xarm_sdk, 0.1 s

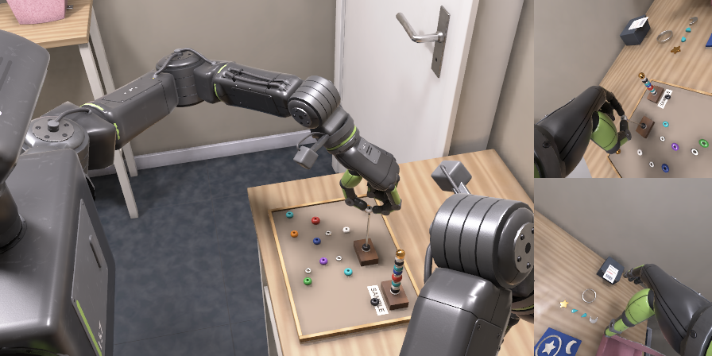R 573 -194 304, 0 0 -100, 100 0 0, 96, tips 15 -12 123, 21 106 124, 4 106 125, -13 107 122, -28 104 102. L 523 186 122, 0 0 -100, -86 51 0, 1, tips 18 -34 106, 19 -57 107, 7 -44 65, -10 -42 58, -22 -41 52. Base. Camera 271 -485 853, 9 73 -67, 98 -17 -5
right.set_servo_cartesian([572.9, -193.7, 304.5, -179.9, 0.0, 90.0])
right.set_gripper_position(850)
right.move_thumb(15.0, -12.0, 123.1)
right.move_index(21.1, 105.6, 124.2)
right.move_middle(4.0, 106.2, 125.3)
right.move_ring(-12.5, 106.7, 121.6)
right.move_little(-28.2, 104.4, 102.2)
left.set_servo_cartesian([522.5, 186.0, 122.3, -179.8, 0.0, -120.5])
left.set_gripper_position(13)
left.move_thumb(17.6, -34.2, 106.1)
left.move_index(18.6, -57.2, 107.5)
left.move_middle(6.7, -44.3, 64.5)
left.move_ring(-10.4, -41.9, 57.5)
left.move_little(-21.6, -41.1, 52.2)
base.move(0.0, 0.0, 0.0)

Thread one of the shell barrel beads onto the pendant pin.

right.set_servo_cartesian([572.9, -193.6, 304.4, -179.8, 0.0, 90.0])
left.set_servo_cartesian([522.0, 185.8, 113.6, -179.8, 0.0, -120.5])
left.set_gripper_position(0)
left.move_thumb(17.7, -37.3, 105.0)
left.move_index(18.9, -54.0, 105.9)
left.move_middle(6.7, -44.5, 65.2)
left.move_ring(-10.6, -42.1, 57.3)
left.move_little(-21.1, -41.1, 52.1)
